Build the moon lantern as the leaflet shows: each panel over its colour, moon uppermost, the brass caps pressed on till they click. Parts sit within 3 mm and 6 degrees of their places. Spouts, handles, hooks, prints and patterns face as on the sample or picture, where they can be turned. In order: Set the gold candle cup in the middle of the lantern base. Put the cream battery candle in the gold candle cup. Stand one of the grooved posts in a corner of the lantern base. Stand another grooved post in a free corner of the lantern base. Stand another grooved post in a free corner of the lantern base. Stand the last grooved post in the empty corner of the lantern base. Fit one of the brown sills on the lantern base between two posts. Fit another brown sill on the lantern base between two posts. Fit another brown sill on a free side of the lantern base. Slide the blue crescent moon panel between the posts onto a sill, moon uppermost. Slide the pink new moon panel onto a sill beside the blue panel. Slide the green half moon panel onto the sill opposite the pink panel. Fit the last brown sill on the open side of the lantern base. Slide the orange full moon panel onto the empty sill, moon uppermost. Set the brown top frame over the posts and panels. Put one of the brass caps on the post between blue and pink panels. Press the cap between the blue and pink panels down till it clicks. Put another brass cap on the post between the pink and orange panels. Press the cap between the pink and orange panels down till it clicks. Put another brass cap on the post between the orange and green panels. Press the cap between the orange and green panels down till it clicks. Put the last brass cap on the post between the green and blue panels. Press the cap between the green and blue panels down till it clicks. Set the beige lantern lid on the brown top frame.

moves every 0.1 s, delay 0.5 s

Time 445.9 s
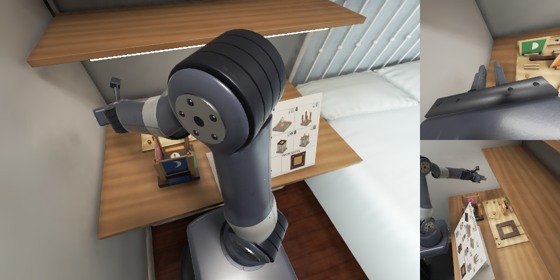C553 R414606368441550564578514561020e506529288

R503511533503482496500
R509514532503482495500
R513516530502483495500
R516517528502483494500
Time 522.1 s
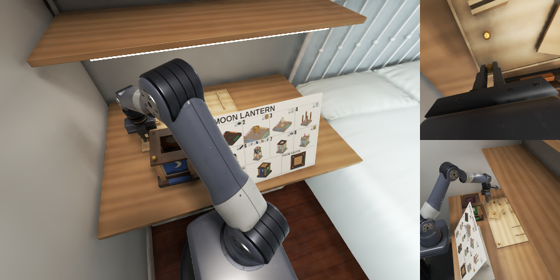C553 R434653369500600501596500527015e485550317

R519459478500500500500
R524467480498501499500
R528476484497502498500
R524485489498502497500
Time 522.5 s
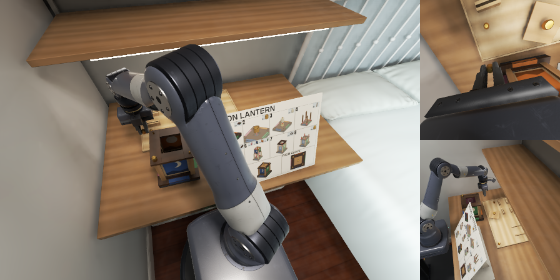C553 R437633363497600503595502530015e493540307

R518490492498501497500
R509495496
hold
hold
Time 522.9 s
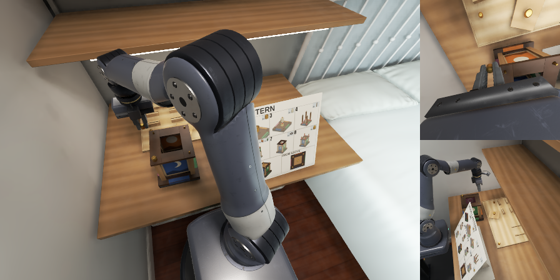C553 R444616354497600503595502530015e504531296

hold
hold
R501505500
R502510500
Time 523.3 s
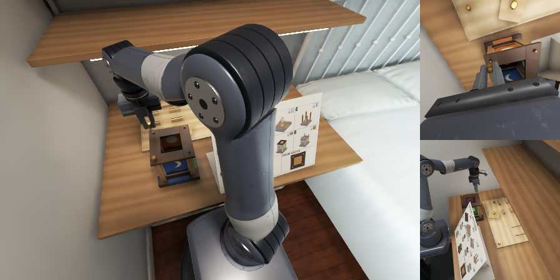C553 R452611350500600500596500528015e508529292

R502512500
R501510500500500501500
R501508500
R501506499
R501505499
R501505500
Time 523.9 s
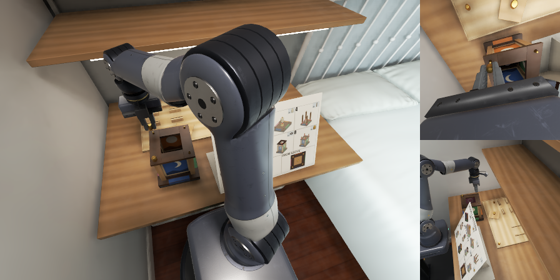C553 R452614350500600500596500528015e508529293

hold
hold
hold
R501500499500500500510
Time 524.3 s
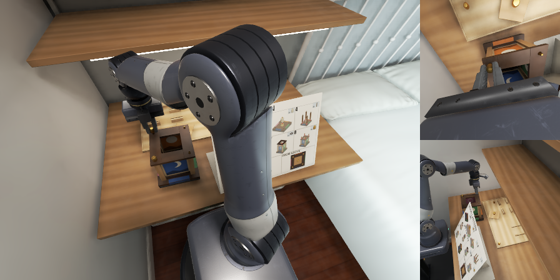C553 R452618350500600500596500528015e507530294

R501501499500500500508
hold
R501499500
R501495500
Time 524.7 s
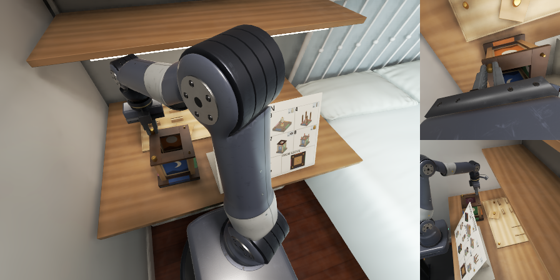C553 R452619350500600500596500528015e507530294

R501491500
R501489500
R500490500
hold
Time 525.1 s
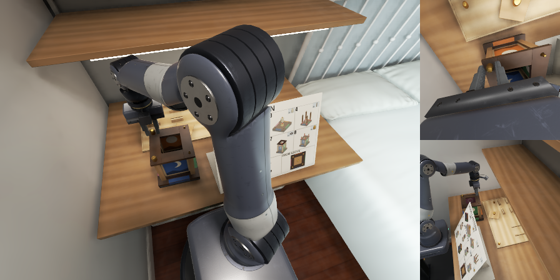C553 R452620350500600500596500528025e507530294

hold
R501499500500500500477
hold
hold
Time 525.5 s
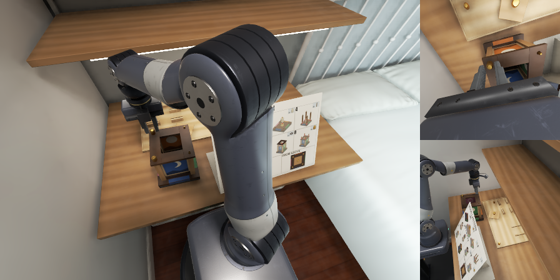C553 R452616350500600500596500528023e508530293

hold
hold
hold
R501500499
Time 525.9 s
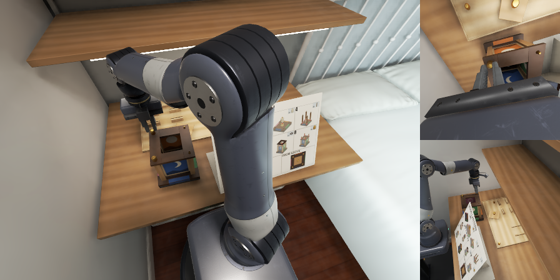C553 R452615350500600500596500528010e508529293

R501502499
R501504500
R501507500
R501509500
R502513499
R502516499
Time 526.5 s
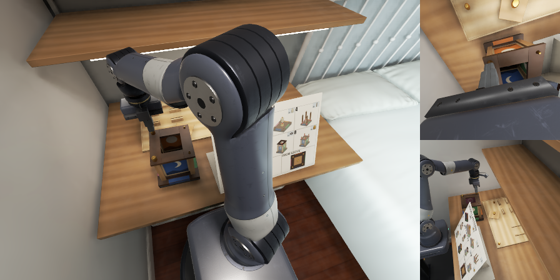C553 R452615350500600500596500528000e508529293

R501516500
hold
R502516499
R502516499
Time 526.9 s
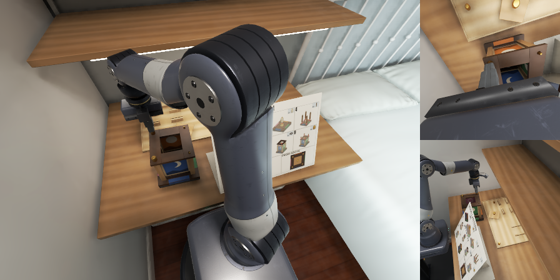C552 R452617350499600501596501528000e507530294

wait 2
R502512499
R502508499
R501504500
R501499500
R501492500
R501484500500500500532
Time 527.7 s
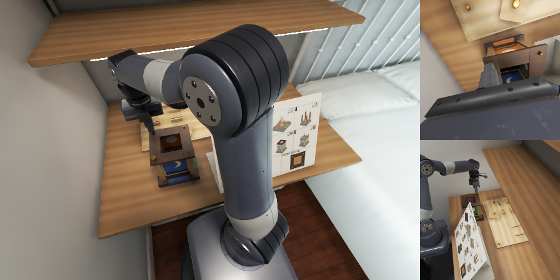C552 R451617350499600501596501528000e507530294

R498482503
R495488507500499501500
R492502511500499502500
R489516514500500502500
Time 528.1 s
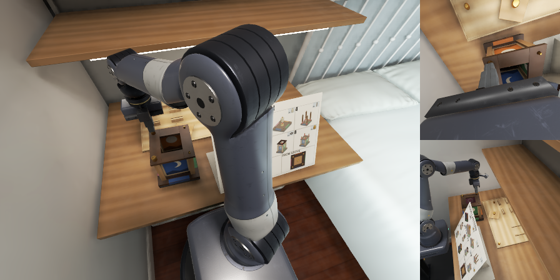C553 R452616350500600500596500528000e508529293

R486529517500500503500
R485539519
R485543520499499501500
R484543523
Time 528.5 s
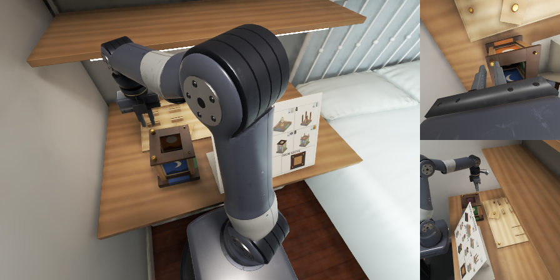C553 R450610352499600500596501529024e508529293

R484539530
R484533536500500499500
R486528536501501498500
R488523533502502498500
